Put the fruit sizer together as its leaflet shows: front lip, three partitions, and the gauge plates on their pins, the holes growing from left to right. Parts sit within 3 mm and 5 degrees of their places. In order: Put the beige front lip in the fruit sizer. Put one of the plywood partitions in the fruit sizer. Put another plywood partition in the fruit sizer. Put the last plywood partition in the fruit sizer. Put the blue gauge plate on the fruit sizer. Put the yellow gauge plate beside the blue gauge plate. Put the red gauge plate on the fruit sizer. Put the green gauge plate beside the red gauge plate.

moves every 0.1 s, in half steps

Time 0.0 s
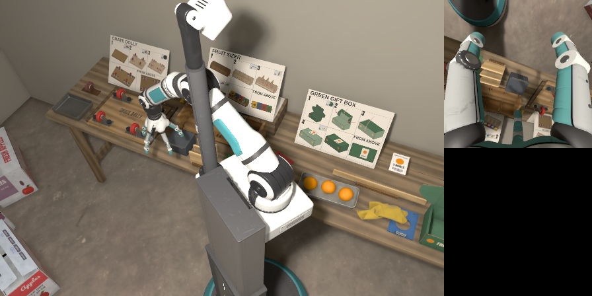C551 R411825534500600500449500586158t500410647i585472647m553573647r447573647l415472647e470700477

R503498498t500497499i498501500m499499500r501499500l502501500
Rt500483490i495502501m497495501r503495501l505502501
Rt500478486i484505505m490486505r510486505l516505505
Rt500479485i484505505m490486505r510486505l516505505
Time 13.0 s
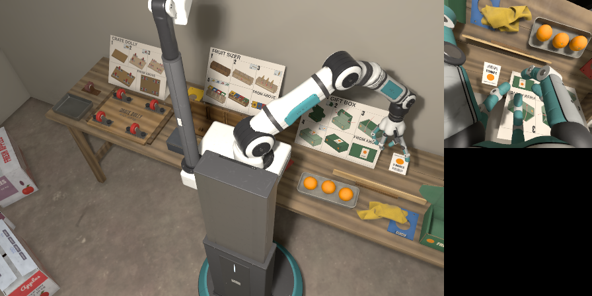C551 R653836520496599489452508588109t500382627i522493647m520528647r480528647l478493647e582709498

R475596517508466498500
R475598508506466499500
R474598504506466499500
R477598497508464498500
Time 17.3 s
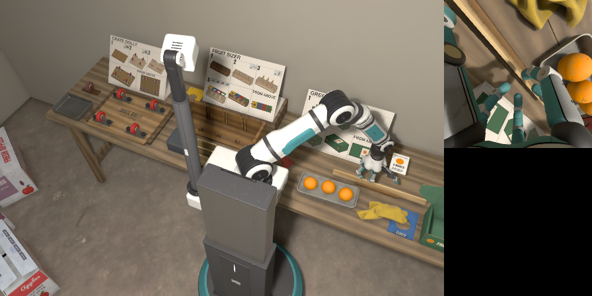C551 R647886515500600500411500545109t500382627i522493647m520528647r480528647l478493647e583747494

R511534498488500496500
R511544498489498497500
R506546499492498498500
R501542497496500498500
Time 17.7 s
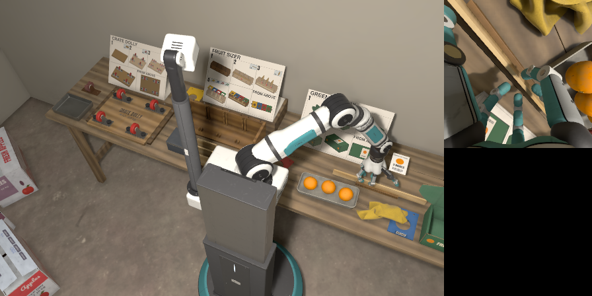C551 R650895515502600493410505544109t500382627i522493647m520528647r480528647l478493647e586755497

R497532499
R496516498
hold
hold
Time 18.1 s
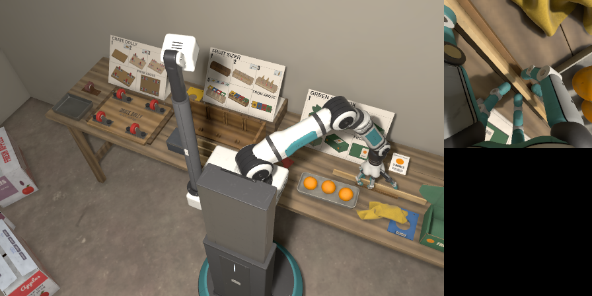C551 R650899515502600492411505545109t500382627i522493647m520528647r480528647l478493647e587758498

hold
Ri493502500m496494501r504494501l507502500
hold
Ri493502500m496494501r504494501l507502500
Ri493502500m496494501r504494501l507502500
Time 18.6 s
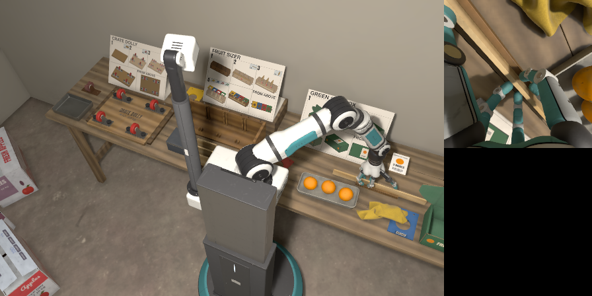C551 R650899515502600492411506545103t500382627i517494647m518524648r483524648l483494647e587758498

Ri493503499m496494500r504494500l507503499
Ri492503498m496494500r504494500l508503498
Ri492503497m496494500r504494500l508503497
Ri490503496m496494500r504494500l510503496
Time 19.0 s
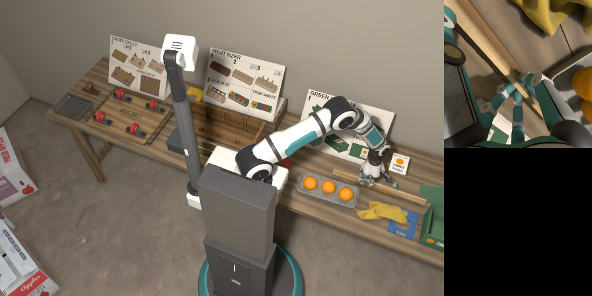C551 R650899515502600492411506545092t500382627i510497647m513517649r487517649l490497647e587758498

Ri489503495m495493499r505493499l511503495
Ri488502494m494492498r506492498l512502494
Ri485502491m493492496r507492496l515502491
Ri485501491m491491495r509492495l515501491
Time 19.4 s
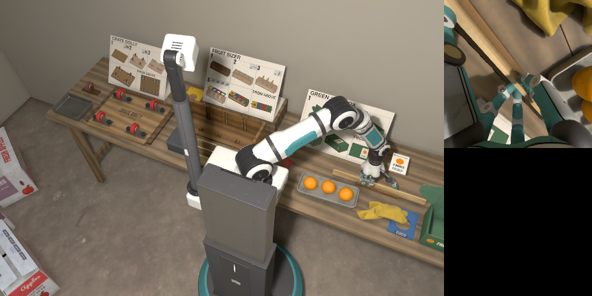C551 R650899515502600492411506545084t500382627i510498647m510512649r490512649l491498647e587758498

R497496499m492493495
R497480499
R494462501
R472448512
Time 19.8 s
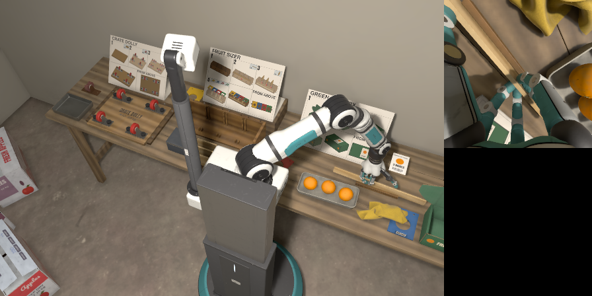C551 R650897515502600492411506545082t500382627i509496647m510510648r490510648l491496647e586755498

R447444525501500502500
R423446535
R411452538501500502500
R403460538
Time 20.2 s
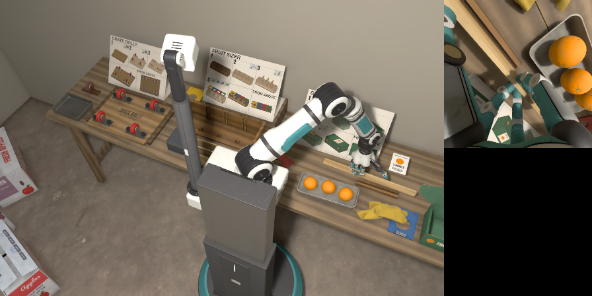C551 R635885522502600493411505544082t500382627i509496647m510510648r490510648l491496647e576741500

R401466537502500503500
R399470538
R401472537502500503500
R400476535
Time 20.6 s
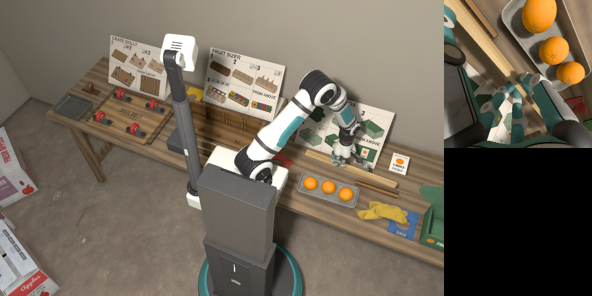C551 R613878530500600494411503545082t500382627i509496647m510510648r490510648l491496647e565731504

R399478533502500503500
R397478535
R397480535502500503500
R397482535502500503500
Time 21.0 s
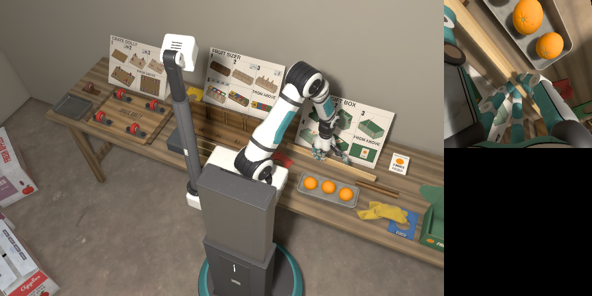C551 R591874538499600495410501545082t500382627i509496647m510510648r490510648l491496647e552723507

R399484533502500503500
R399484533502500503500
R397486535503500505500
R397486535
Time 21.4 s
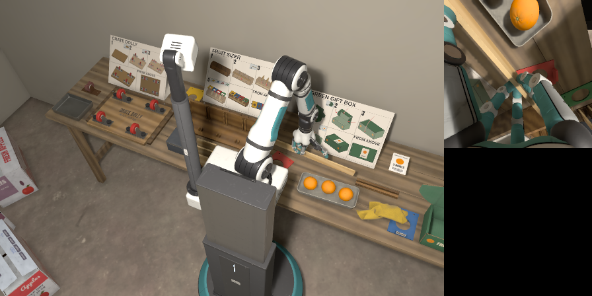C551 R571871544498600496411500545082t500382627i509496647m510510648r490510648l491496647e540718510

R399488533502500503500
R398488532502500503500
R398490532503500505500
R397490535
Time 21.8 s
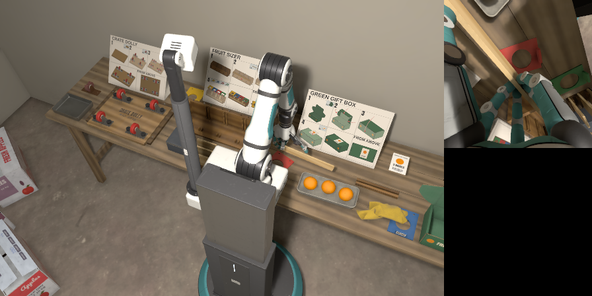C551 R546869553496600498411497545082t500382627i509496647m510510648r490510648l491496647e529715512

R397490535502500503500
R397492535502500503500
R399492533503500505500
R400492535503500505500
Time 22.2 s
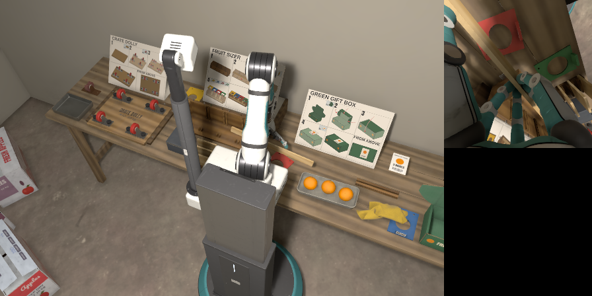C551 R523867560494600499411495544082t500382627i509496647m510510648r490510648l491496647e518715514

R398494536503500505500
R398496536
R399496538503500505500
R399496538
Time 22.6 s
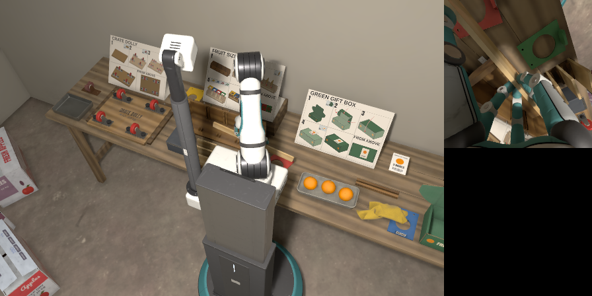C551 R500867568492600500411493544082t500382627i509496647m510510648r490510648l491496647e508716517

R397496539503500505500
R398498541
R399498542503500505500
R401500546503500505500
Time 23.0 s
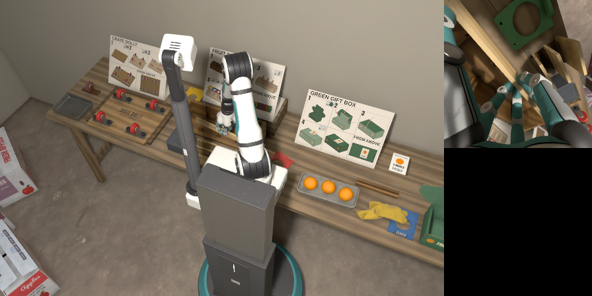C551 R478866577490599502411490544082t500382627i509496647m510510648r490510648l491496647e498719520

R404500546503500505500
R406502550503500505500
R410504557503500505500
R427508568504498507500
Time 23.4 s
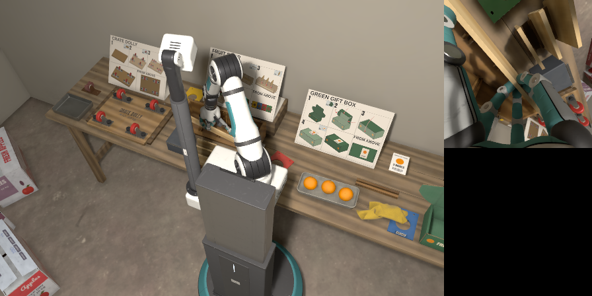C551 R457867588487599503411487544082t500382627i509496647m510510648r490510648l491496647e488726526

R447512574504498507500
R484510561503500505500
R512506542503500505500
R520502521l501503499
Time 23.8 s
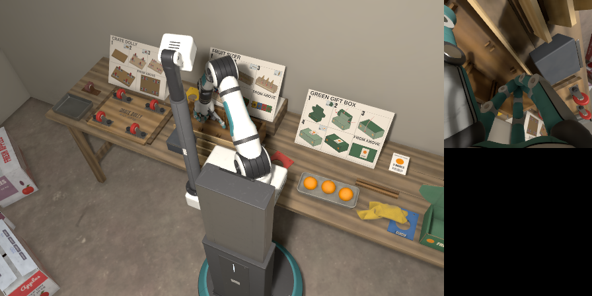C551 R452870602484599505411483543077t500382627i506496645m507509647r494509647l495496645e486733533

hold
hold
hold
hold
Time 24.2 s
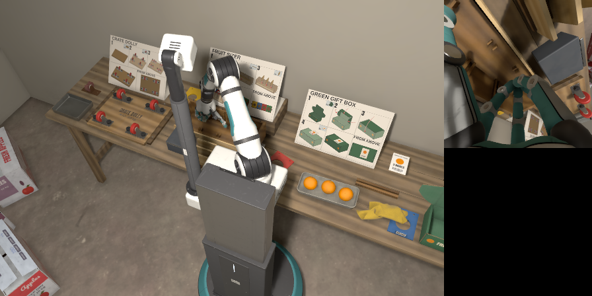C551 R453870603483598505412482543077t500382627i501496643m507508647r494509647l490496647e487734534

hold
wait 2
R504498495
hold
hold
